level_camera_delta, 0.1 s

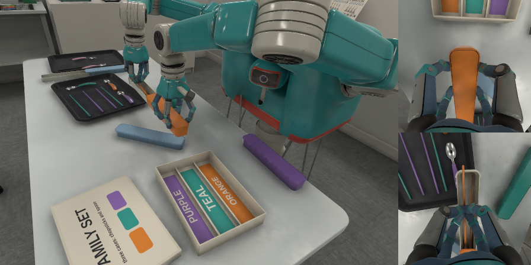R -199 344 808, -6 99 11, 96 9 -25, 1, tips 0 -7 122, 7 0 122, 0 8 122, -8 0 123. L -51 356 579, 1 100 1, -24 1 -97, 57, tips 0 35 123, 35 0 122, 0 -35 122, -35 0 122. Base. Camera 455, 3 57 82, 100 -6 0

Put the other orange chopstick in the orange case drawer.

R507500488501500500499t500512492i481500487m500479486r521500485 L500500500500500500485t500474490i462497481m502537482r537497482 B500500500
